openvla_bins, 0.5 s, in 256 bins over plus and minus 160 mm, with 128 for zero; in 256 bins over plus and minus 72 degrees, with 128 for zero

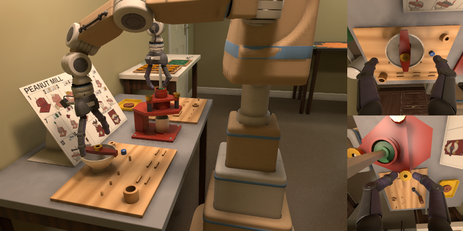R -65 -119 1094, 2 93 37, -92 -13 38, 32, tips 0 -25 146, 0 24 146. L -239 77 811, 13 93 34, 25 -37 90, 126, tips 0 72 146, 0 -72 147. Base. Camera 478, -2 -93 -37

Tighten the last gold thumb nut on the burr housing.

127 128 128 128 130 129 45 128 133 128 128 125 128 128 128 128 128 128 128 255 128 128 128 128 128 128 128 128 128
